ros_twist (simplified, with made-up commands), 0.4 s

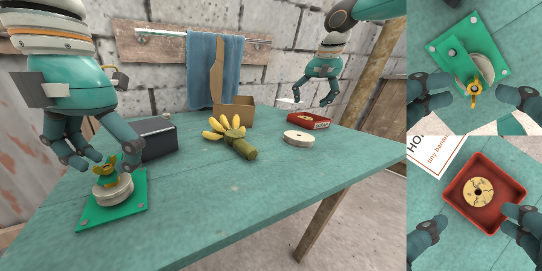R 570 -534 103, 23 -24 -94, -73 -69 -1, 59, tips 0 -39 145, 12 38 147, -12 38 147. L 383 75 69, 1 0 -100, -49 -87 0, 43, tips 0 30 131, 12 -30 133, -12 -30 133. Base. Head -15 26. Camera 186 -24 202, 87 -24 -43, -26 -97 0

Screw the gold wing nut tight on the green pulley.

right_twist: {linear: {x: 0.000, y: 0.000, z: 0.000}, angular: {x: 0.00, y: 0.00, z: 0.00}}
right_gripper: {position: 0.060}
right_thumb: {thumb_x: 0.000, thumb_y: 0.000, thumb_z: 0.000}
right_index: {index_x: 0.000, index_y: 0.000, index_z: 0.000}
right_middle: {middle_x: 0.000, middle_y: 0.000, middle_z: 0.000}
left_twist: {linear: {x: 0.001, y: 0.000, z: 0.024}, angular: {x: 0.00, y: -0.01, z: -0.10}}
left_gripper: {position: 0.072}
left_thumb: {thumb_x: 0.000, thumb_y: 0.022, thumb_z: 0.028}
left_index: {index_x: 0.000, index_y: -0.014, index_z: 0.015}
left_middle: {middle_x: 0.000, middle_y: -0.014, middle_z: 0.015}
cmd_vel: {linear: {x: 0.000, y: 0.000}, angular: {z: 0.000}}
head: {pan: 0.00, tilt: 0.00}
